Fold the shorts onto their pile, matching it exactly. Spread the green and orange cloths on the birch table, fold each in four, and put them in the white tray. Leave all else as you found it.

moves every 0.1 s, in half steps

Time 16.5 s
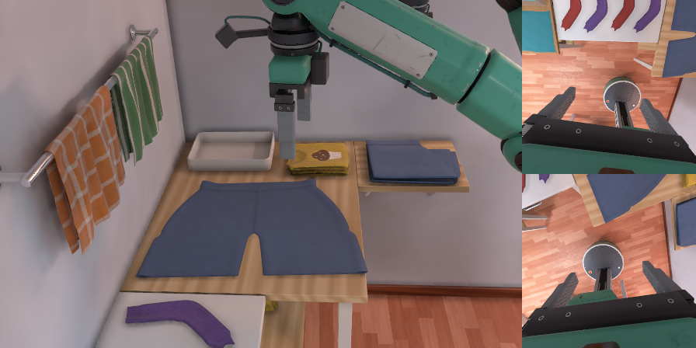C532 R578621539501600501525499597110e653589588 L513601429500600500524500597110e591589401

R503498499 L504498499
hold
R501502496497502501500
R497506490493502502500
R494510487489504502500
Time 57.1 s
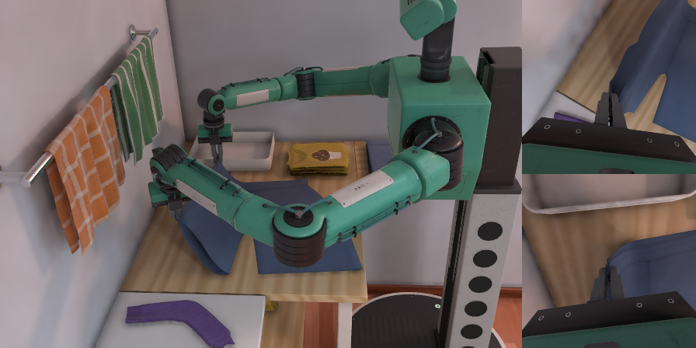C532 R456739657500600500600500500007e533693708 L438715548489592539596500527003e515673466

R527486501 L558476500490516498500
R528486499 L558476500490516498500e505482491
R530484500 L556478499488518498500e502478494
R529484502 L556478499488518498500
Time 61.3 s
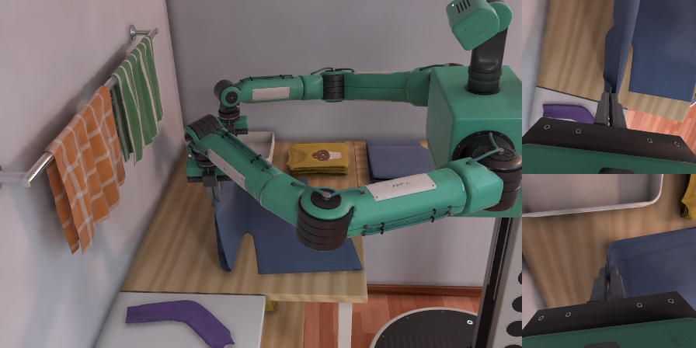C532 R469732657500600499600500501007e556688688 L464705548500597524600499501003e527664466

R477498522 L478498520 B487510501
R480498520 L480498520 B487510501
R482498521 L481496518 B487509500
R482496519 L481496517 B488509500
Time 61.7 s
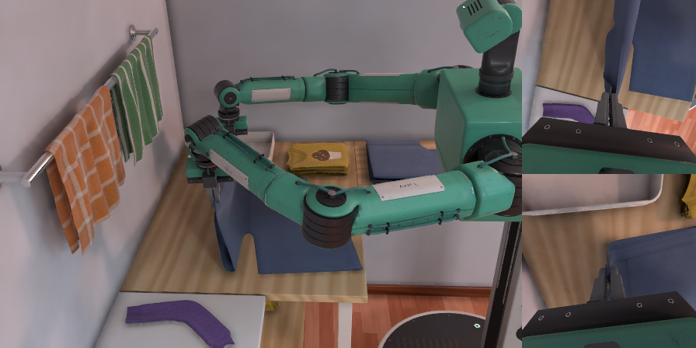C532 R469732656500600500600500501007e558687681 L464705547500597524600499501003e530664468

R482498519 L482496519e491492535 B489509501
R483498517 L483496517 B490508501
R484498513 L484498513 B490507500
R488498517 L487498512 B491507500
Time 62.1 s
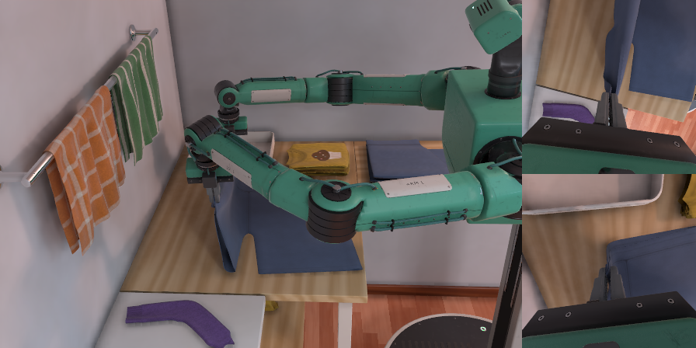C532 R468732656500600500600500501007e560685674 L464705547500597524600500501003e533662470

R488498515 L489496513500502500500 B491506500
R490496511 L488496509 B492505500
R492498510 L490498509 B493505500
R493496508 L493498508 B495505501
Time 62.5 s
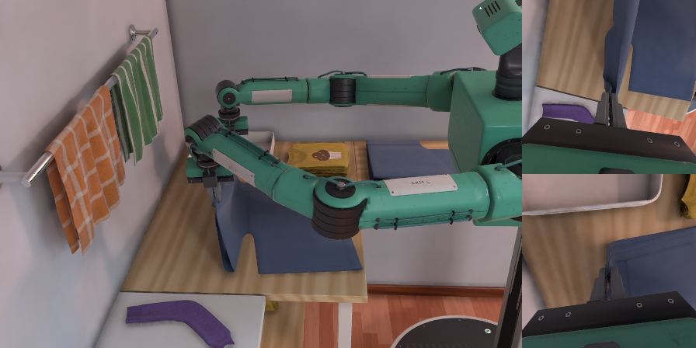C532 R469732656500600500600500501007e561684669 L465705547500597524600499501003e535662473

R494498506 L494498504 B496504501
R496498505 L495498502 B496502500
R499498504 L499496504 B497502500
hold
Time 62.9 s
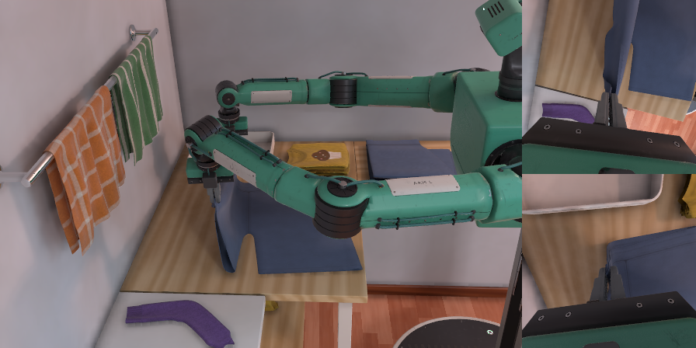C532 R469732656500600500600500501007e562683666 L465705547500597524600499501003e536662473

L501496498
R501498498
hold
hold
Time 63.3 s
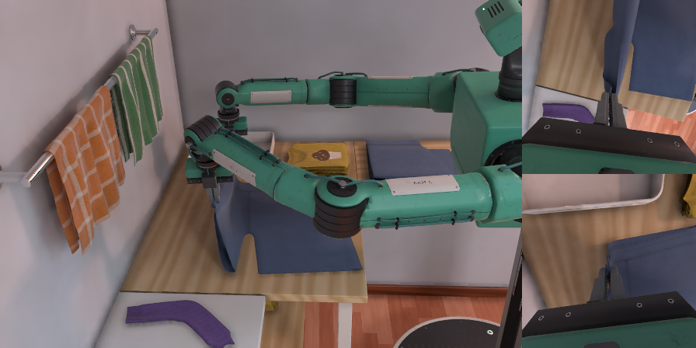C532 R468732656500600500600500501007e561683665 L464705547500597524600499501003e536662474

hold
hold
hold
L503498499
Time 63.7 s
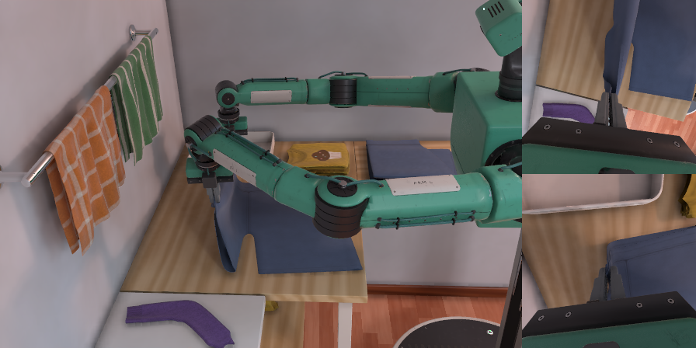C532 R468732656500600500600500501007e561683665 L464705547500597524600499501003e536662473

hold
hold
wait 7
R519496501 L527496497497506501500
R533494502 L551496499495510502500
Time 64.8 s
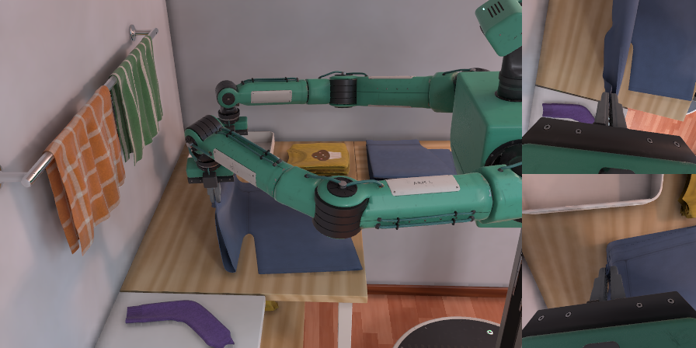C532 R469732656500600500600500501007e562684667 L466705547500597523600500500003e536662472

R541494504 L563494502493514502500
R541492504 L563494502492514499500
R541496504 L559496500492514499500
R541496504 L559498500492514499500e506492483
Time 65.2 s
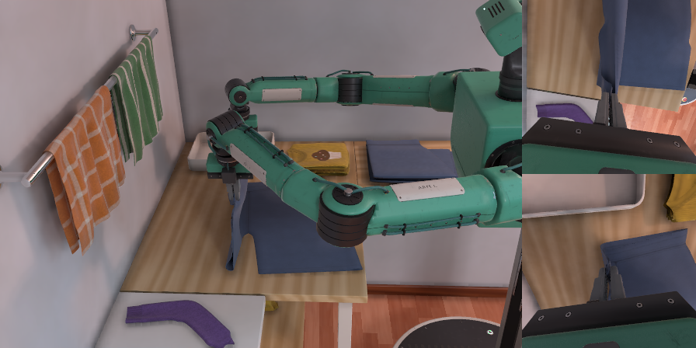C532 R477732657500600500600500501007e569686675 L479704548501598518600501490003e538662466

R539496504500502500500 L559496500494514500500
R539496504 L562496499493514502500
R539498504501500503500e526502527 L565502498493514502500
R537502503501500504500 L565512498492516499500
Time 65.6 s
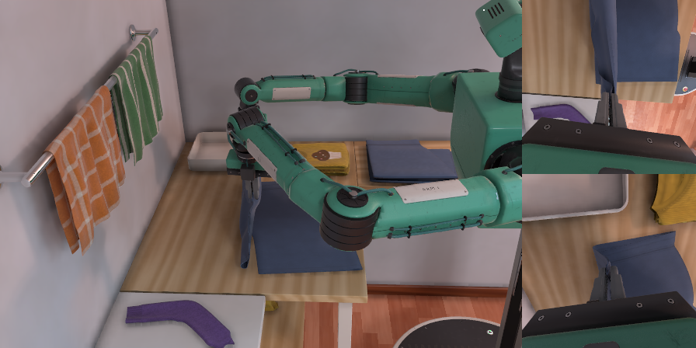C532 R485732657499600500600501500007e575688682 L491704548501599514598501481003e539661461

R536506500500500506500 L565518498494516500500
R536508500500500506500 L565520498493514502500
R536506500502500507500 L565518496493514502500
R536504500502500507500 L565518496494516500500
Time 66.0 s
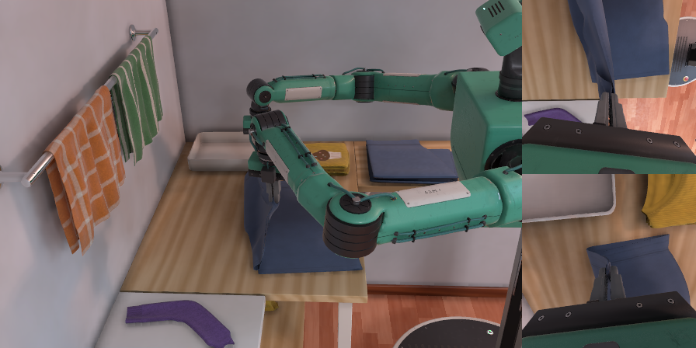C532 R492733657494600500600506501007e583690689 L504708548501600509595501470003e540662457

R534504500500502506500 L565518496494516500500
R533506502500502506500 L565520498493514502500e502500494
R531510503501500509500 L558528498496514505500
R527514501500500511500 L553534496501514509500
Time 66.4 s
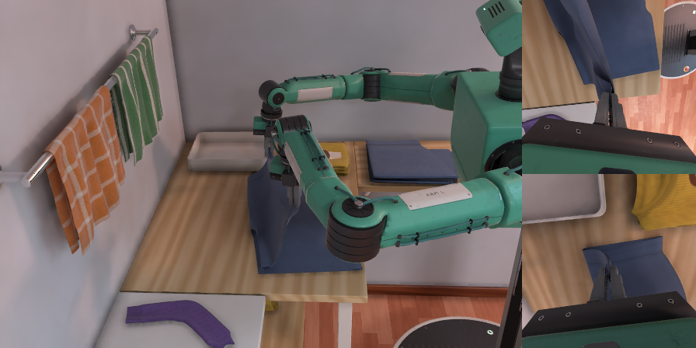C532 R499735657488599500599512500007e590691694 L516713548500600506592502461003e541663455

R525516501500500511500 L551540495503514510500
R525516501501500509500 L550540497503514510500
R525516501501500509500 L550542497503514510500
R525516501501500509500e530500517 L550540497505514510500
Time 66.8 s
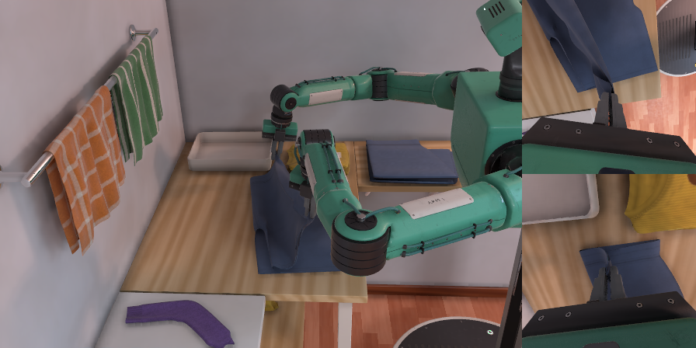C532 R504739657482598500598518501007e597693698 L526722548493599509587510452003e543668451

R525514501500500511500 L552542498505514510500
R525514503500502511500 L550540497503512510500
R520516503501502509500 L544540497503510510500
R516518502501500509500 L535540498504508508500
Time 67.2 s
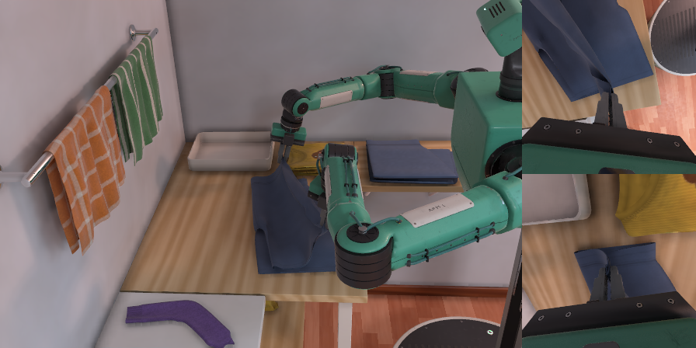C532 R509743657475597500597525500007e604693702 L536731549486598513582519446003e544673448

R515518501500500511500 L531542496504508506500
R515518501500502511500 L531542496504506506500e506524489
R514518503501502509500 L531540496505506508500e506522494
R514518503501500509500 L531540496505506508500
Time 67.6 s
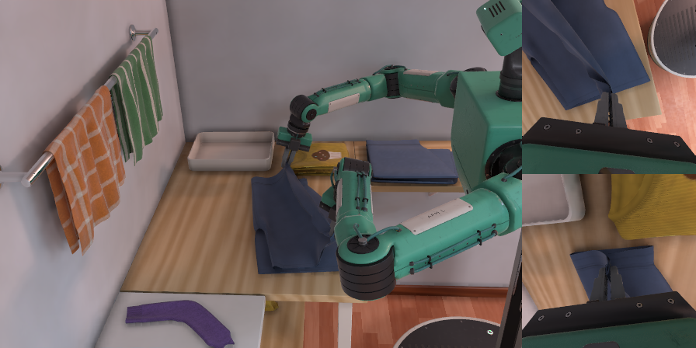C532 R512747657468595499595532500007e610694704 L542739549482597518578525443003e545678446

R514518503500500511500 L531542496505506508500
R513514500500500511500 L529540496504506508500
R509508499 L520524497
R504502499501500503500
